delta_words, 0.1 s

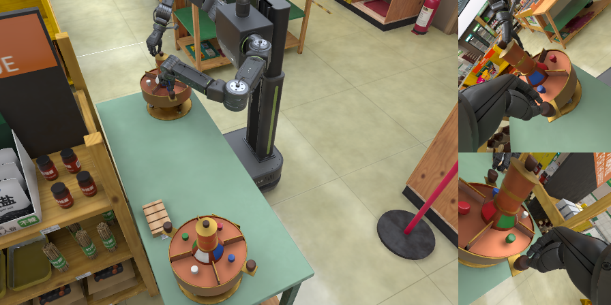R -352 950 1544, -1 100 0, -55 0 -83, 2, tips 12 32 105, 20 46 106, 5 47 105, -8 34 56, -18 33 50. L -252 951 1268, 0 100 0, 45 0 -89, 2, tips 12 -32 104, 20 -47 105, 5 -46 105, -8 -33 54, -18 -33 49. Base. Camera 1170, 1 74 68, 100 -1 0

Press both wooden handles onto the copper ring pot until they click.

R left 1 down 5 close 1t501500501i500500500m500500500r500500500l500500500 L left 1 down 5t500500500i500500500m500500500r500500500l500500500 B500500500
